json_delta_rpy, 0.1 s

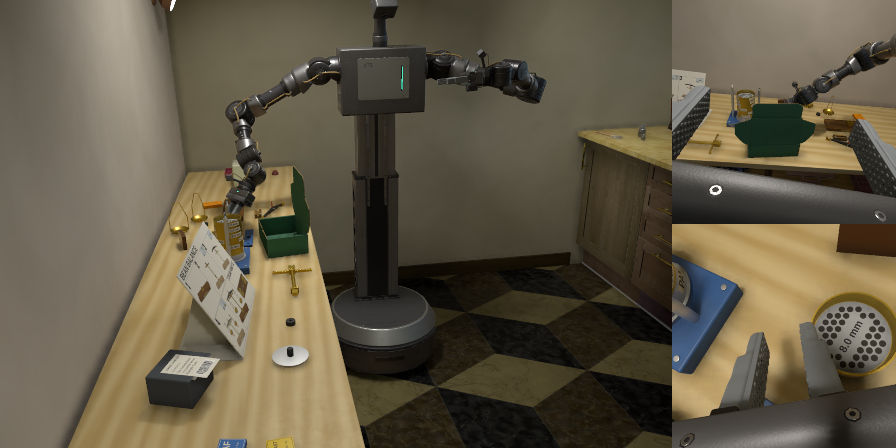R 420 -656 906, 47 -53 -71, -75 -66 0, 26. L 454 170 1387, 1 -100 -7, -99 -1 -13, 110. Base. Camera 2536 -420 1637, -93 8 -35, 10 99 -3

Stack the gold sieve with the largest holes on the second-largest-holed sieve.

{"right": {"position": {"x": -5.9, "y": -5.0, "z": -4.7}, "rotation": {"roll": 0.2, "pitch": -0.2, "yaw": 0.2}}}
